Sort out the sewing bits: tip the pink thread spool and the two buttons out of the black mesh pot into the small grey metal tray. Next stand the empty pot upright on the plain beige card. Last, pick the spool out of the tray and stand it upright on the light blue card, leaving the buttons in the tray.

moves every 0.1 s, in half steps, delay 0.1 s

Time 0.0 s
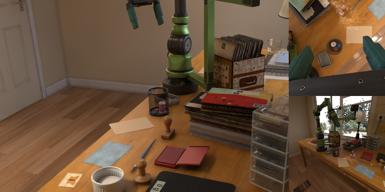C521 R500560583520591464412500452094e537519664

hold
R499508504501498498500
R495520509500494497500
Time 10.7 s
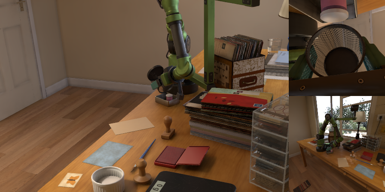C521 R511630627463552577413510452081e520532618

R503488487452500470500
R500490480451502469500
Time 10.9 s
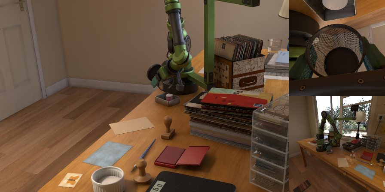C521 R511628627469567567414510450081e523525631

R493484467448504469500
R484476452447506471500
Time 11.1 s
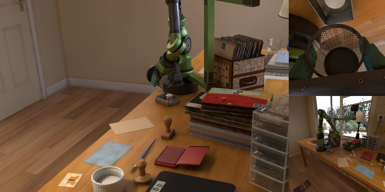C521 R511627625478582553415511448081e527520644

R474474433447508471500
R464474416447510471500
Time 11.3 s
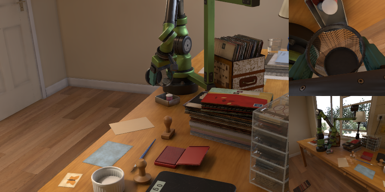C521 R510625619490593535415510448081e533519654

R457480405447510474500
R453488402447512474500
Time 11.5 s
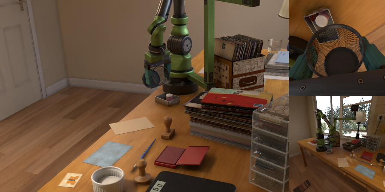C521 R506622610502599515414509450081e534519656

R451496400444514474500
R451504398445514477500
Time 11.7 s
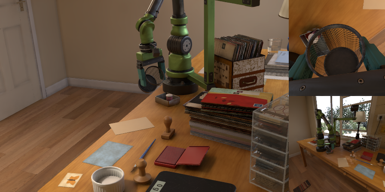C521 R500621599512599495413508452081e531519654

R451514398443514478500
R450520402442514480500
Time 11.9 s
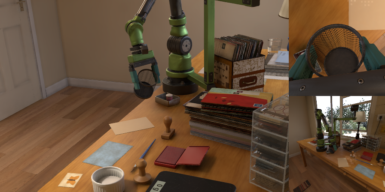C521 R495621588520594473411506455081e525520650

R452526406444514481500
R456532414447514484500
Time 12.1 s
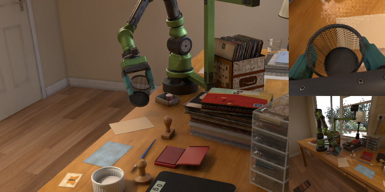C521 R489623577525584452409503459081e516522645

R465536432457512487500
R477536451467508490500
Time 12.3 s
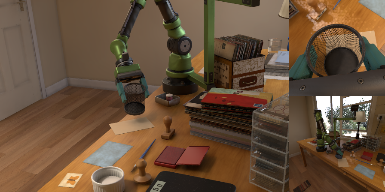C521 R483626568526571435407501463081e504527641

R491534473479504494500
R500530487
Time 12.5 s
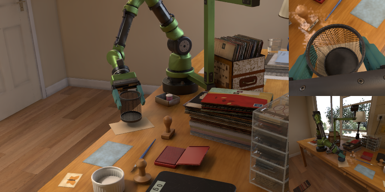C521 R480630562526561426406500467081e495532639

R504520495
R504512498498498499513
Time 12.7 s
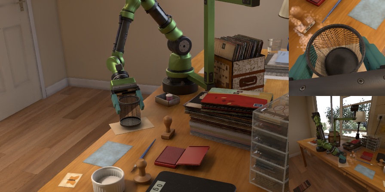C521 R479633561526559423405499468081e491535638

R503506500
hold
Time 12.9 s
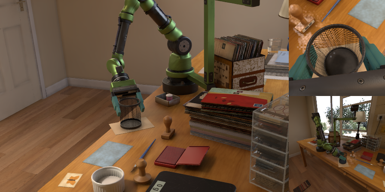C521 R480635561526558423406499467081e490536638

hold
hold
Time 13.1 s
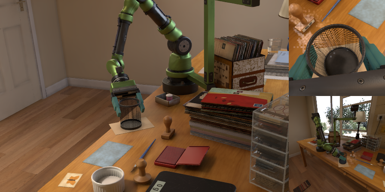C521 R480635561527558423406499467081e490536638

hold
hold
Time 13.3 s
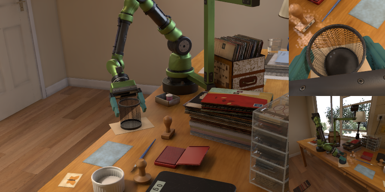C521 R480635561527558423406499467094e490536638

hold
R498490506
R496476512
R492456519
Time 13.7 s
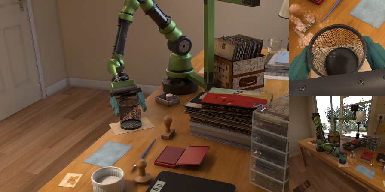C521 R480634561527558423406499467094e490535638

R492438527
R491424531
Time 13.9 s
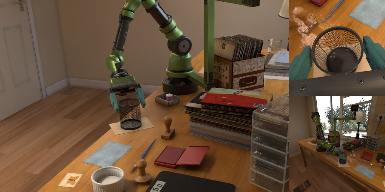C521 R479631563527558423406499467094e494533640

R497422533501496498500
R512440540501484498500
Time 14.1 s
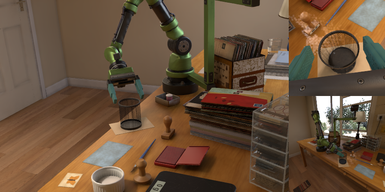C521 R478621567527558423406499467094e500528644

R527464549500474500463
R549494561498464499500
